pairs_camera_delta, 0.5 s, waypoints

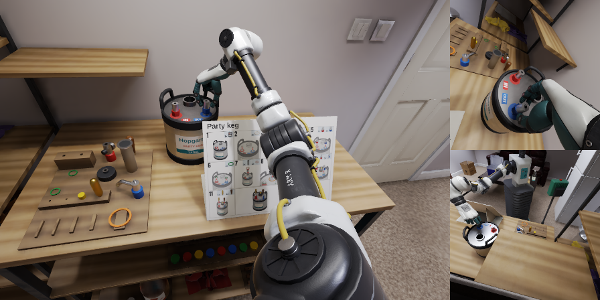R -60 -161 749, -9 74 66, -96 -23 13, 22, tips 15 29 124, 24 66 126, 6 66 126, -10 43 56, -22 42 51. Base. Head -56 38. Camera 609, 7 -75 -65

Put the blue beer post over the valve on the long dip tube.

position x=-2 y=-2 z=-2 rotation rx=+0.3 ry=-9.2 rz=-9.3 grip=-21 thumb thumb_x=+1 thumb_y=+10 thumb_z=-2 index index_x=-1 index_y=-6 index_z=-1 middle middle_x=+0 middle_y=-7 middle_z=-2 ring ring_x=+0 ring_y=-3 ring_z=+8 little little_x=+1 little_y=-3 little_z=+7 | base forward=+0 left=+0 turn_left=+0.0
